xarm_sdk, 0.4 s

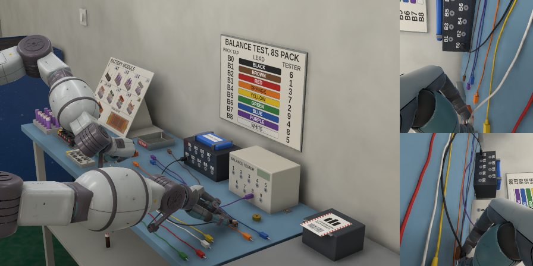R 801 -598 34, 71 -36 -61, 51 85 8, 0, tips 20 46 152, 24 72 154, 9 56 79. L 723 -76 61, 11 78 -61, -99 8 -8, 0, tips 20 -46 152, 25 -73 154, 9 -55 79. Base. Camera -26 -1702 763, 53 78 -32, 83 -56 0
right.set_servo_cartesian([801.3, -597.6, 34.5, 172.3, 52.2, 143.0])
right.set_gripper_position(0)
right.move_thumb(20.3, 45.7, 151.8)
right.move_index(24.3, 72.0, 153.9)
right.move_middle(9.1, 55.7, 78.9)
left.set_servo_cartesian([722.8, -76.5, 60.9, -172.5, 51.7, -88.7])
left.set_gripper_position(0)
left.move_thumb(20.4, -46.1, 152.0)
left.move_index(24.8, -72.8, 154.1)
left.move_middle(9.0, -55.4, 79.0)
base.move(0.0, 0.0, 0.0)

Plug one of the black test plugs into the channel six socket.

right.set_servo_cartesian([813.9, -564.3, 55.3, 173.1, 52.1, 150.0])
right.set_gripper_position(4)
right.move_thumb(21.6, 52.4, 150.4)
right.move_index(25.2, 65.9, 151.9)
right.move_middle(9.1, 55.7, 77.9)
left.set_servo_cartesian([747.2, -119.2, 103.1, -172.5, 51.8, -105.7])
left.move_thumb(22.2, -56.1, 149.4)
left.move_index(25.3, -61.7, 151.1)
left.move_middle(9.0, -56.3, 78.1)
base.move(0.0, 0.2, 0.0)
